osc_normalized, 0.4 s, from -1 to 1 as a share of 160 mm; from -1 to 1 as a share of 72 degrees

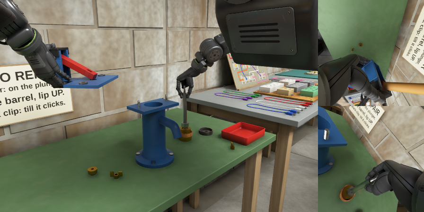R 550 -139 190, 0 0 -100, 88 48 0, 8, tips 12 27 104, 20 49 106, 5 47 105, -8 36 47, -18 35 43. L 517 334 349, 75 -66 -7, 12 3 99, 81, tips 13 10 103, 19 -95 102, 4 -94 105, -10 -96 100, -24 -82 89. Base. Camera -193 462 414, 81 -52 -27, -55 -84 -2

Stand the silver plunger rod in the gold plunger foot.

[0.000, 0.000, -0.035, 0.000, 0.000, 0.000, 1.00, 0.000, 0.000, 0.000, 0.000, 0.000, 0.000, 0.000, 0.000, 0.000, 0.000, 0.000, 0.000, 0.000, 0.000, 0.000, 0.000, 0.000, 0.000, 0.000, 0.000, 0.000, -0.91, 0.000, 0.000, 0.000, 0.000, 0.000, 0.000, 0.000, 0.000, 0.000, 0.000, 0.000, 0.000, 0.000, 0.000, 0.000, 0.000, 0.000, 0.000]
